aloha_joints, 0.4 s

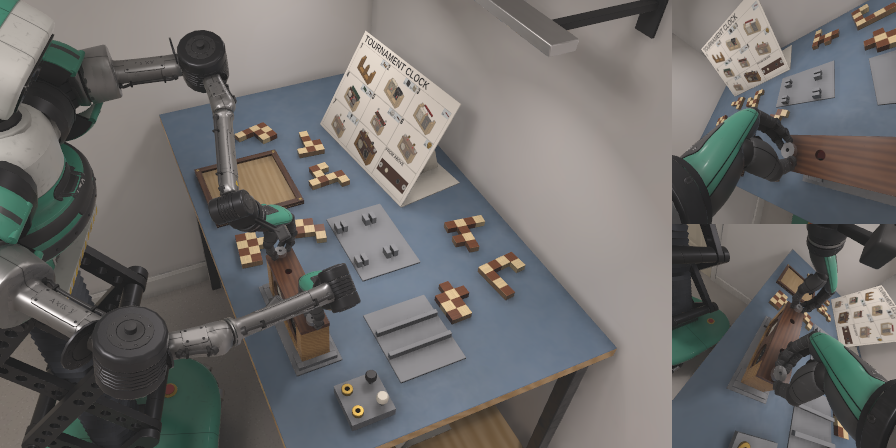R joints 83 37 -94 69 123 -70 -82, 515 -126 134, 0 -1 -100, -27 96 -1, 16, tips 14 29 124, 24 61 125, 6 59 125, -10 40 63, -21 39 57. L joints 97 16 -113 101 66 -97 140, 449 53 136, 0 1 -100, -60 -80 -1, 17, tips 16 -28 124, 24 -61 125, 6 -59 125, -10 -40 61, -21 -40 56. Torso joints 320. Base. Camera 520 -858 1096, 4 71 -70, 100 -5 0
[1.701, 0.286, -1.966, 1.769, 1.143, -1.689, 2.450, 0.18, 0.016, -0.028, 0.124, 0.024, -0.061, 0.125, 0.006, -0.059, 0.125, -0.010, -0.040, 0.061, -0.021, -0.040, 0.056, 1.455, 0.642, -1.632, 1.212, 2.145, -1.229, -1.440, 0.17, 0.014, 0.029, 0.124, 0.024, 0.061, 0.125, 0.006, 0.059, 0.125, -0.010, 0.040, 0.063, -0.021, 0.039, 0.057, 0.320, 0.000, 0.000, 0.000]

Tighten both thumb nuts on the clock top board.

[1.804, 0.464, -2.088, 2.008, 0.883, -1.333, 2.010, 0.02, 0.016, -0.046, 0.119, 0.023, -0.053, 0.122, 0.006, -0.053, 0.123, -0.010, -0.041, 0.058, -0.021, -0.041, 0.052, 1.591, 0.869, -1.847, 1.632, 1.838, -0.671, -0.508, 0.02, 0.017, 0.045, 0.119, 0.022, 0.051, 0.122, 0.006, 0.050, 0.121, -0.010, 0.040, 0.059, -0.021, 0.040, 0.053, 0.321, 0.000, 0.000, 0.000]
